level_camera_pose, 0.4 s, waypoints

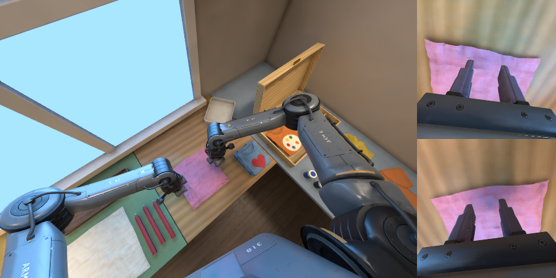R 34 767 197, 0 100 0, 61 0 -79, 42. L -145 766 60, 0 100 0, -61 0 79, 43. Base. Head -25 67. Camera 845, 0 92 40, 100 0 0
R509692299500600500561500421042 L464692265500600500439500579043 B500500500 E500500

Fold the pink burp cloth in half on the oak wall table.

R509708299 L464708264500600500439500579043
